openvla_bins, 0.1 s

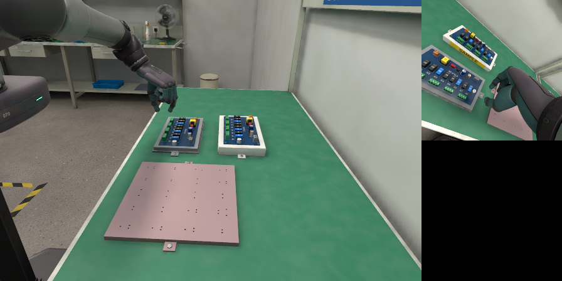R -142 -99 834, -2 90 45, 100 5 -4, 12, tips 15 28 125, 15 66 125, 6 43 74, -10 40 66, -21 39 60. Base. Camera 422, 2 -89 -45

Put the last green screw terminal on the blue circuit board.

done
